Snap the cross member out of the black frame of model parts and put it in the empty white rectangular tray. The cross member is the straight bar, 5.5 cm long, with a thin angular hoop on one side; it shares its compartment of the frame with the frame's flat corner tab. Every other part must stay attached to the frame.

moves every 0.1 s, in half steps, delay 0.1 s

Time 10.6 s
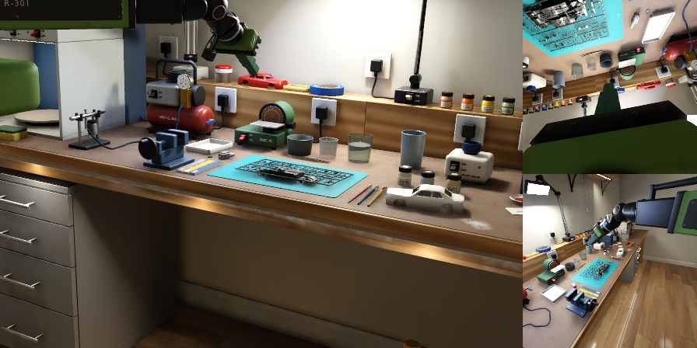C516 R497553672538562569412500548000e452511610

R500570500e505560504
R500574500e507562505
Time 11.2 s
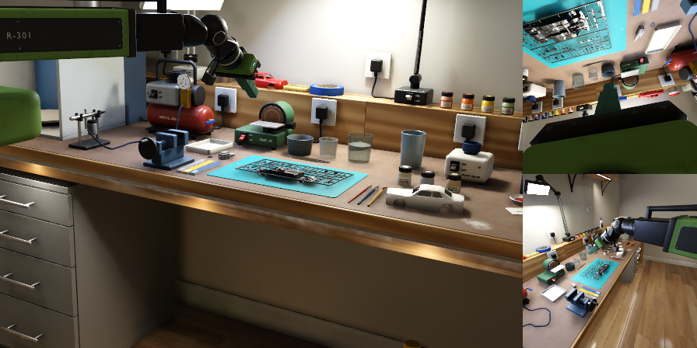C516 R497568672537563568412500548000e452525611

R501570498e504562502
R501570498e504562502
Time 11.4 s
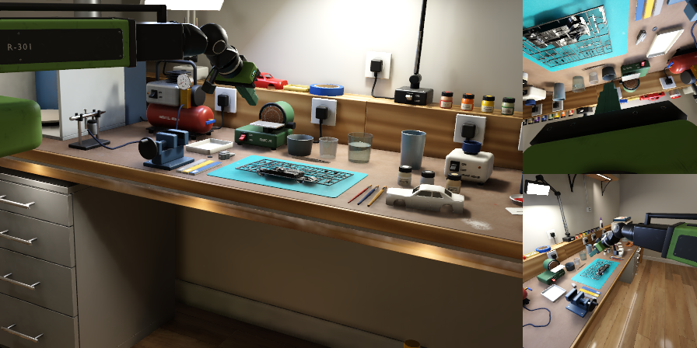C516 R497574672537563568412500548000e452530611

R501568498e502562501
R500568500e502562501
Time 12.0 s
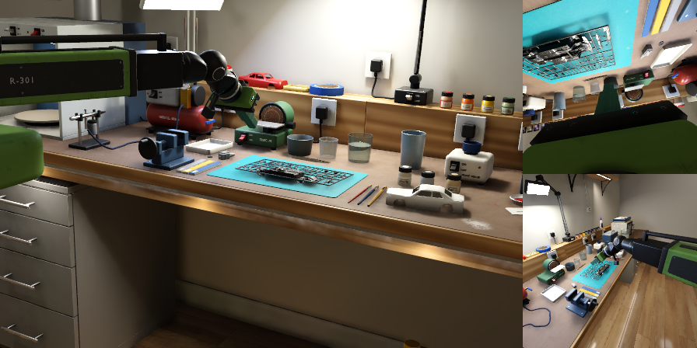C516 R497589672537563568412500548000e452545611

R500568500e502562501
R500568500e502562501
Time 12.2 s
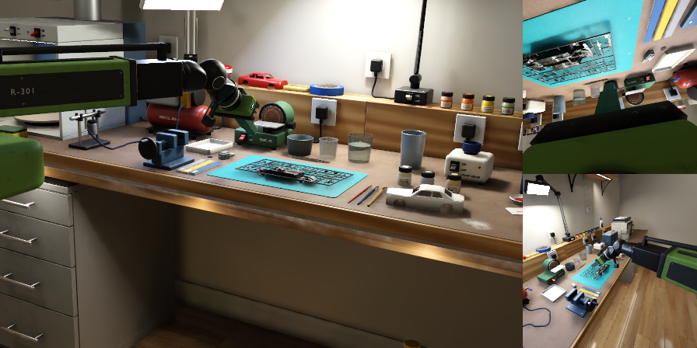C516 R497593672537563568412500548000e452550611

R500568500e502562501
R500566500e503562499
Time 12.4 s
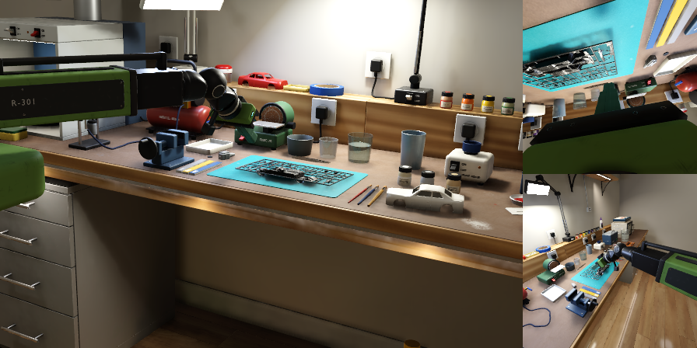C516 R497599672537563568412500548000e452555611

R500560500e502562496
R500550500e500558496
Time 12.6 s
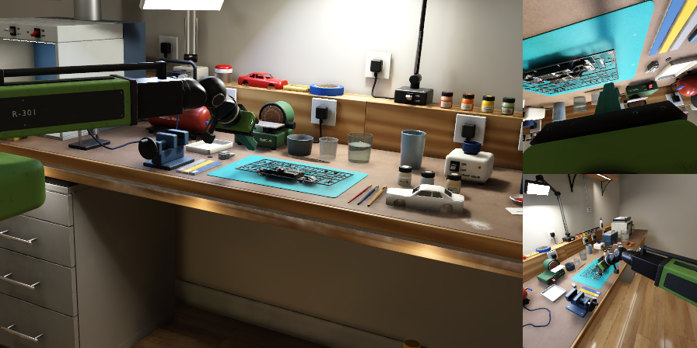C516 R497603672537563568412500548000e452560611

R500538500e500544496
hold
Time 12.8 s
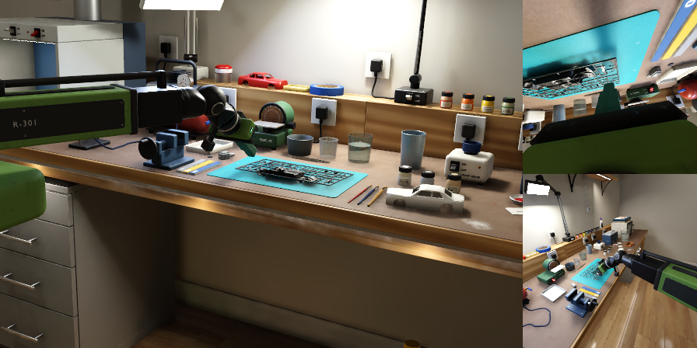C516 R496608672538562569412500548000e452565610

hold
hold
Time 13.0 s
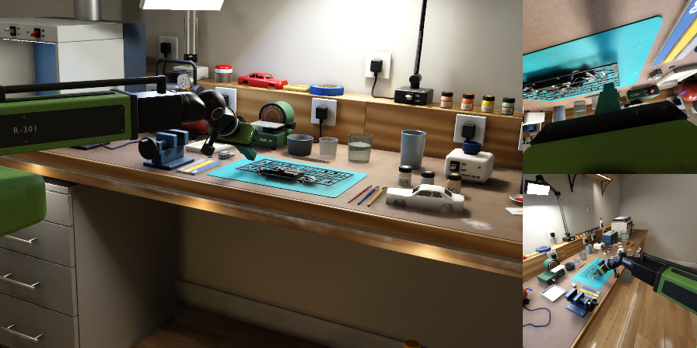C516 R496609672538562569412500548000e452568610

hold
R503512499495500502500
R503522499491500507500
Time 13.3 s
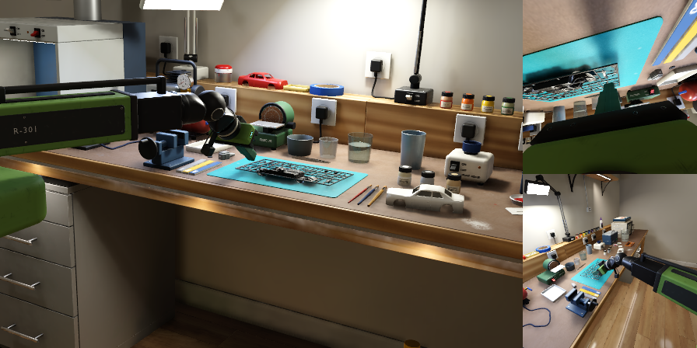C516 R496609672538562569412500548000e452568610

R503526499488500508500
R500526500486500507500
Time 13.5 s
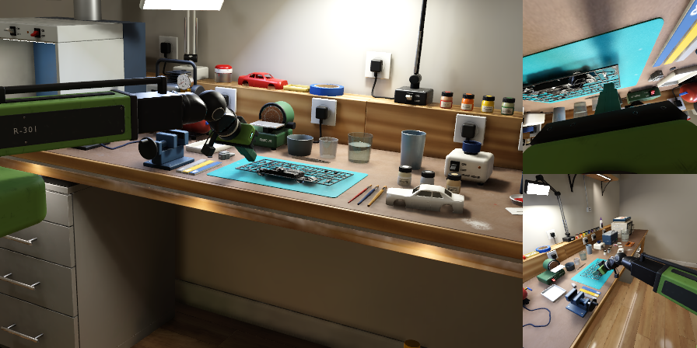C516 R497611672537564568412500548000e453568611

R500522500489500506500
R500520500490500504500
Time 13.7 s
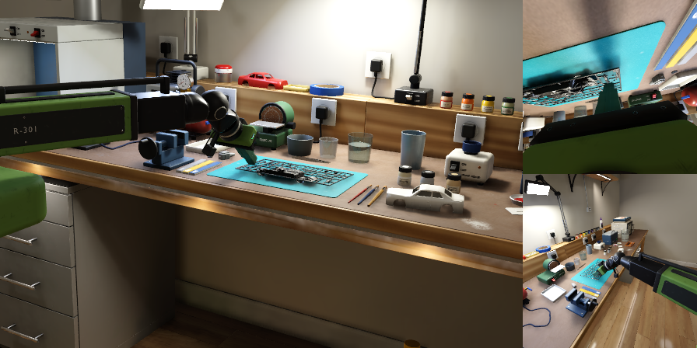C516 R497613672536567565412500548000e454568612

R500516500492500503500
R500514500492500503500
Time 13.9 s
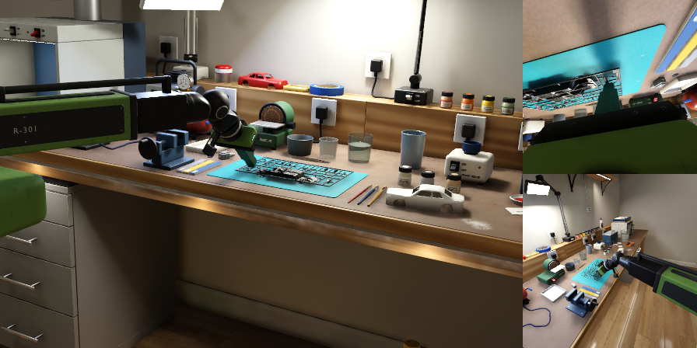C516 R497614672534570563412500548000e455568614

R500514500494500504500
R500512500494498504500
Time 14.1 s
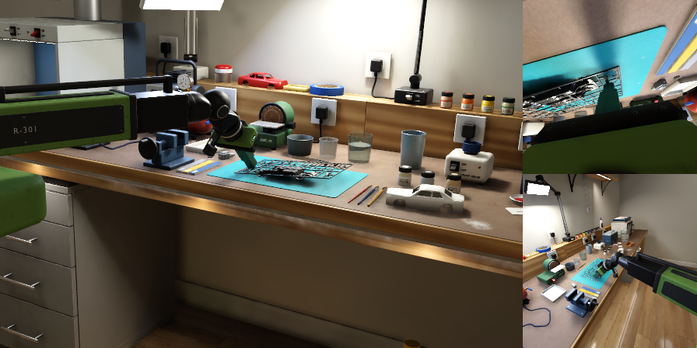C516 R497615672534571562412500548000e455568615

R502512501
hold
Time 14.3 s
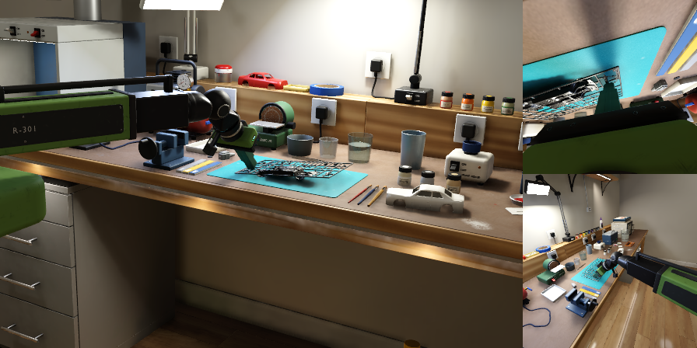C516 R497615672533572561412500548000e455568615

hold
hold
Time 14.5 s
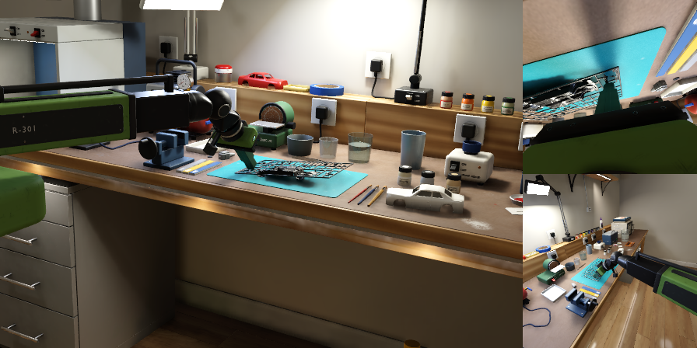C516 R497616672533572561412500547000e456568615

hold
R500496500503500499500
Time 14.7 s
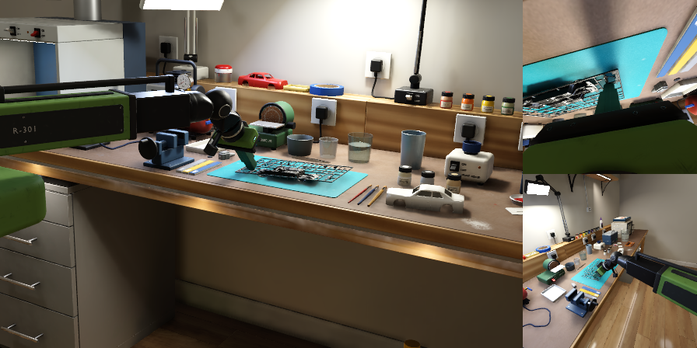C516 R497616672533572561412500547000e456568615

R501488498509500495500
R498478495511502494500
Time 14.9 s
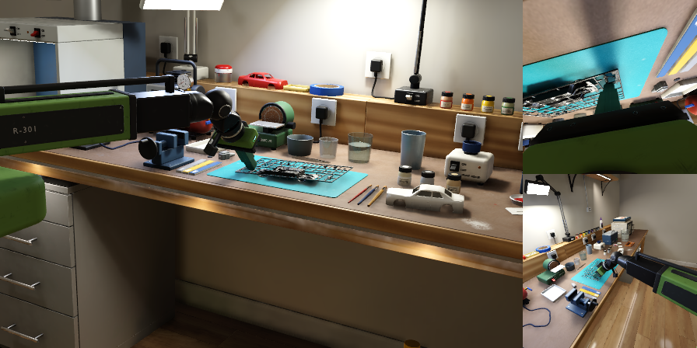C516 R497616672533572561412500547000e456568615

R496472490514502493500
R490472477514500493500
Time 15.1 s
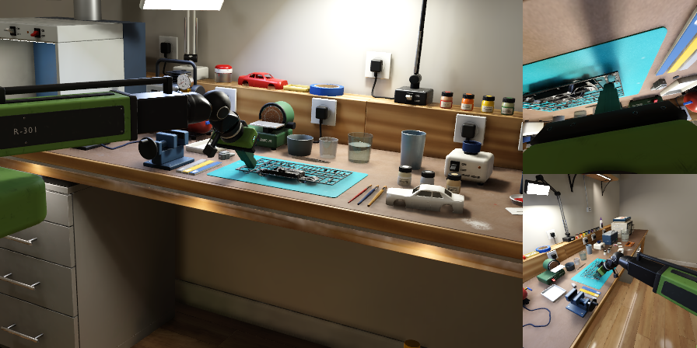C516 R497614672534569563412500548000e455568614

R483478463511500494513
R474486446
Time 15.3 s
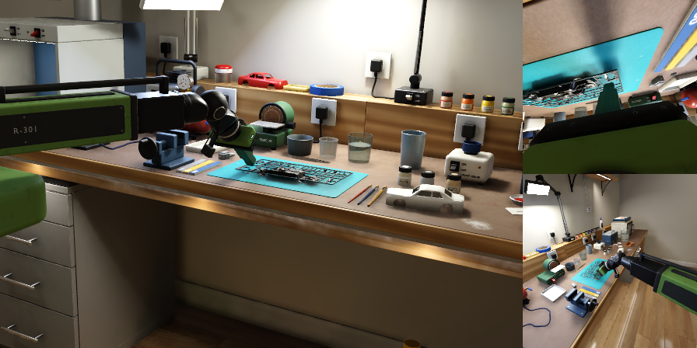C516 R495612669536566566412500548006e452568609

R469494440
R470502442499500502500
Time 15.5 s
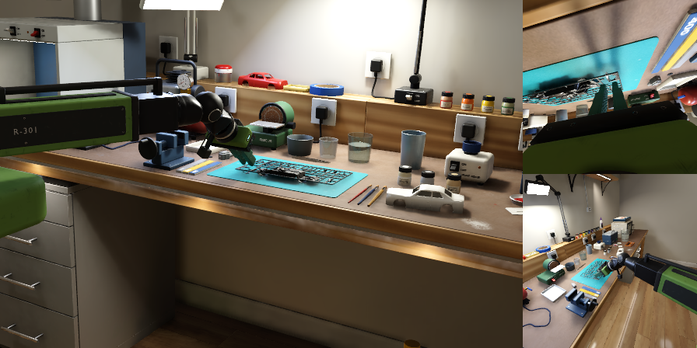C516 R494611666537564567412500548013e450568607

R476506453497500503500
R484506470
